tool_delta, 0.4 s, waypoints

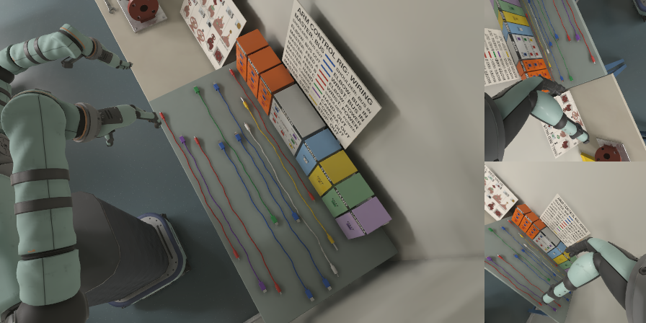R -222 602 267, -1 100 0, 88 1 48, 81, tips 13 -10 103, 18 89 104, 3 90 105. L -431 923 681, -18 75 64, -86 -44 27, 81, tips 13 10 103, 18 -89 104, 3 -90 105. Base. Camera 2058, 1 95 32, 100 -1 0

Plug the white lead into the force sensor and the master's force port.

R500500499500500500500 L550377532501485477500t500500500 B500501500
